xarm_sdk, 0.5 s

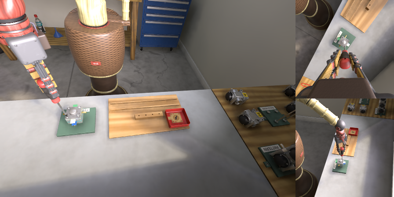R 633 -51 253, 1 0 -100, 77 64 1, 30. Camera 952 172 601, -61 17 -77, 12 98 13
arm.set_servo_cartesian([633.5, -51.2, 252.7, 179.5, 0.5, 130.0])
arm.set_gripper_position(196)

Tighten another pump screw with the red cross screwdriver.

arm.set_servo_cartesian([634.3, -53.1, 246.5, 179.5, 0.6, 118.0])
arm.set_gripper_position(139)
